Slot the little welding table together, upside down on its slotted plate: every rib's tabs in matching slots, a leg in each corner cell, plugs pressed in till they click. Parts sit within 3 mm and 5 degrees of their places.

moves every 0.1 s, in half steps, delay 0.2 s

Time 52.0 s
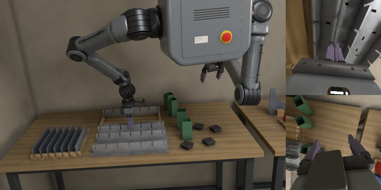C520 R588628637488590542595498532094e606614533 L470676594500600500499500400005e422556565

L500508500
L498504502
L498504502
L500504502
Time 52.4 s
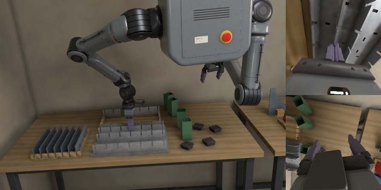C520 R589628637488590542595498532094e606614533 L470678594500600500499500400005e423558566

L500504500
L500504500
L500502500
hold
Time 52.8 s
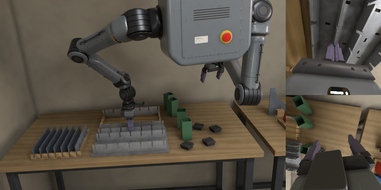C520 R588628637488590542595498532094e606614533 L470680594500600500499500400005e423558566

hold
L500496500
hold
hold
hold
L500500500500500500519
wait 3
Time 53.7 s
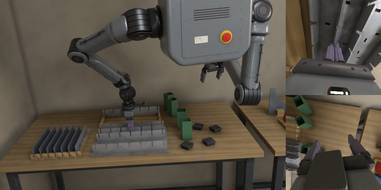C520 R588628637488590542595498532094e606614533 L470680594500600500498500400005e424559566

hold
hold
L500496500
L498486500
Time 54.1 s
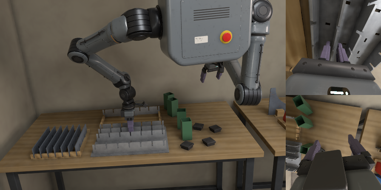C520 R588628637488590542595498532094e606614533 L470680594500600500499500400024e424559566

L498472502
L500458502
L500450514
L498452538
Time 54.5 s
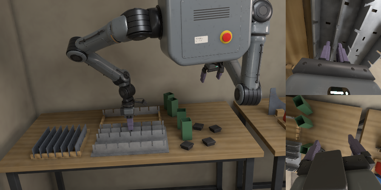C520 R588628637488590542595498532094e606614533 L470675594500600500498500400024e422557565

L496460566
L496476587500500500500
L499486597
L497490599
